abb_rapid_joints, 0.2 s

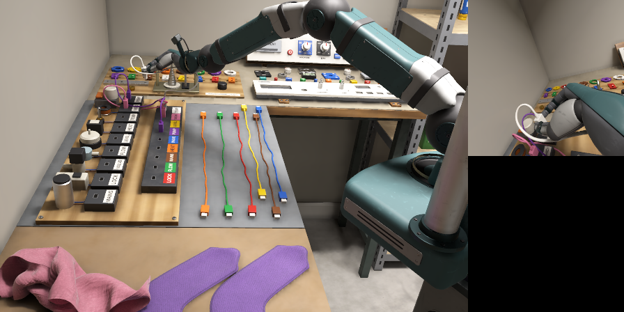R joints -19 59 65 -13 71, 846 309 154, 46 76 -47, 86 -50 3, 5, tips 16 33 124, 16 61 125, 7 45 62. Torso joints 626. Base. Camera -375 782 608, 73 -48 -49, -52 -85 6
MoveAbsJ [-18.9,58.8,65.4,-13.4,70.9], vmax, fine, tool0;
g_MoveTo 5.0;
Set_thumb [15.9,32.8,124.3];
Set_index [15.5,60.5,125.0];
Set_middle [6.6,45.1,62.3];
Set_torso [626.3];
Set_base [0.0,0.0,0.0];

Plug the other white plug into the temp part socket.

MoveAbsJ [-18.8,58.9,65.1,-13.3,70.9], vmax, fine, tool0;
g_MoveTo 0.0;
Set_thumb [17.2,46.6,120.3];
Set_index [17.5,48.1,121.3];
Set_middle [6.5,44.6,62.9];
Set_base [0.0,0.0,1.1];
